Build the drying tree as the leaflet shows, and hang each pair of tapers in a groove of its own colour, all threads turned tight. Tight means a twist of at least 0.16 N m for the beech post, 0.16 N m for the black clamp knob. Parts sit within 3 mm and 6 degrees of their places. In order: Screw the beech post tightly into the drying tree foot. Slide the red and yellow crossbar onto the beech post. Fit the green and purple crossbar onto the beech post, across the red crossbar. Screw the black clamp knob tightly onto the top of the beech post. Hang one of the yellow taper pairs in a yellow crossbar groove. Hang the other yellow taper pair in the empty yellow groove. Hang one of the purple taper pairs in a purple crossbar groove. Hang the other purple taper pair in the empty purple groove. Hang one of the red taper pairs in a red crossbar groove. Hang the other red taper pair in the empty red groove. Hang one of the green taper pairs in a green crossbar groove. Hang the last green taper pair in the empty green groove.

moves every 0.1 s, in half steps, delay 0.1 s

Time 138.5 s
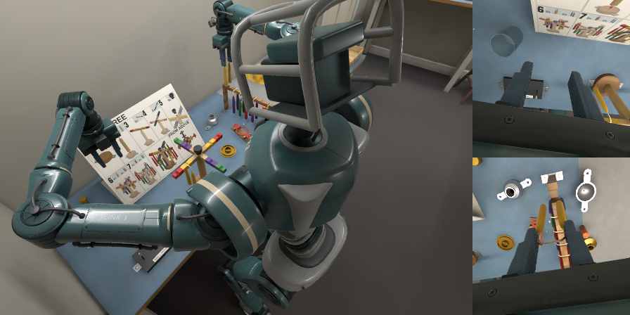C550 R483643501500600499556501583033e543598457 L398653374500600500569500572046e412606301

R490494418500462500500
R491494416498462500500
R489494413498462500500
R489492415498462500500
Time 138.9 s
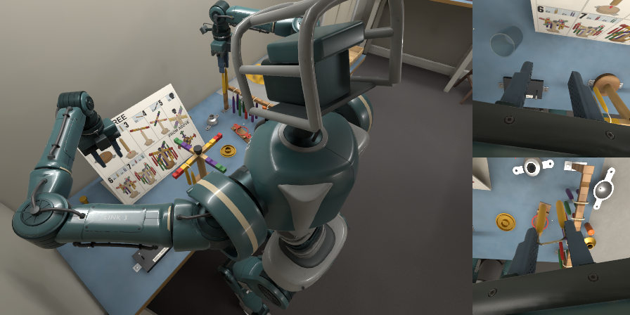C550 R481641484500600499532500595033e552593458 L398653374500600500569500572046e412606301

R489492415500462500500
R491494416500462500500
R491492416498462500500
R491492416498462500500e495484493
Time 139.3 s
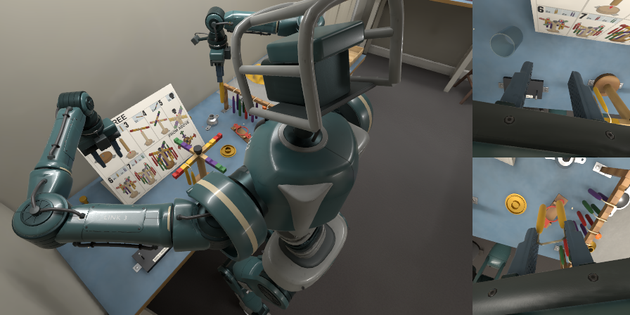C550 R479640465500600500503500600033e554591458 L398653374500600500569500572046e412606301

R489494415498462500500
R489494415500462500500
R489492415500462500500
R491492416498462500500
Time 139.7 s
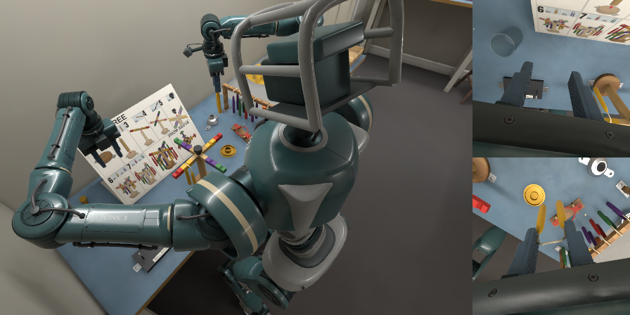C550 R477639447501600500475500597033e552588456 L398653374500600500569500572046e412606301

R491492416498462500500
R491494416500462500500
R489494415500462500500
R489494415498462500500
